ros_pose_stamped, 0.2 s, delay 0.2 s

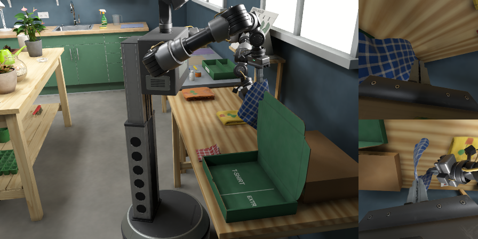R 519 -32 1151, 13 5 -99, -59 81 -4, 2. L 532 40 990, 52 -32 -79, 53 85 0, 2. Base. Camera 459 -1657 1658, -19 89 -41, 98 20 -2
right_pose: {position: {x: 0.5192, y: -0.0320, z: 1.1515}, orientation: {x: -0.309, y: 0.948, z: 0.001, w: 0.071}}
right_gripper: {position: 0.0021}
left_pose: {position: {x: 0.5319, y: 0.0401, z: 0.9898}, orientation: {x: 0.261, y: 0.909, z: -0.089, w: 0.311}}
left_gripper: {position: 0.0019}
base: {forward: 0.0000, left: 0.0000, turn_left: 0.000}

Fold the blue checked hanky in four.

right_pose: {position: {x: 0.5206, y: -0.0337, z: 1.1484}, orientation: {x: -0.347, y: 0.935, z: 0.009, w: 0.072}}
right_gripper: {position: 0.0000}
left_pose: {position: {x: 0.5283, y: 0.0447, z: 0.9937}, orientation: {x: 0.284, y: 0.907, z: -0.081, w: 0.300}}
left_gripper: {position: 0.0048}
base: {forward: -0.0002, left: 0.0000, turn_left: 0.000}
